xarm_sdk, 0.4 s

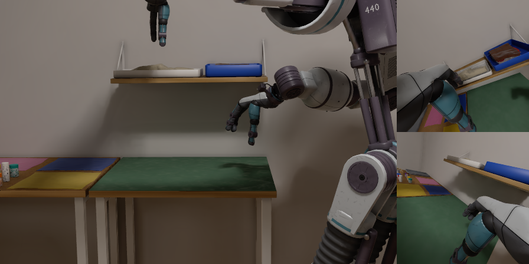R 469 -88 920, 30 17 -94, 93 -27 24, 110, tips 21 -8 153, 30 123 155, 6 123 154. L 669 91 1242, 10 -11 -99, -80 58 -14, 110, tips 21 8 154, 30 -123 155, 6 -123 154. Base. Camera -784 1398 1202, 69 -71 -14, -72 -70 -1
right.set_servo_cartesian([469.5, -88.3, 920.1, 165.4, -13.9, 77.4])
right.set_gripper_position(789)
right.move_thumb(21.2, -7.7, 153.3)
right.move_index(30.0, 123.4, 154.7)
right.move_middle(5.7, 122.9, 154.3)
left.set_servo_cartesian([668.8, 91.0, 1241.6, -171.7, -1.6, -126.1])
left.set_gripper_position(788)
left.move_thumb(20.9, 7.7, 153.5)
left.move_index(30.0, -123.0, 154.9)
left.move_middle(5.5, -123.1, 154.5)
base.move(0.0, 0.0, 0.0)

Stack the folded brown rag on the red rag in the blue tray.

finish()
